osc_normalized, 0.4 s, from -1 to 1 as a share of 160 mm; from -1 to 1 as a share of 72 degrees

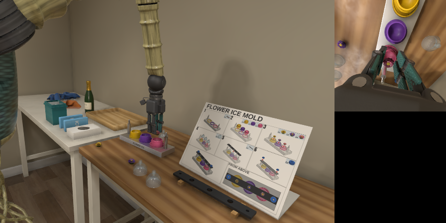R 685 -265 108, 1 0 -100, 98 -21 1, 30. Base. Camera -172 -769 451, 86 44 -25, 47 -88 6

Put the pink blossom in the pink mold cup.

[-0.004, -0.011, -0.055, 0.000, 0.000, 0.000, 0.48, 0.000, 0.000, 0.000]
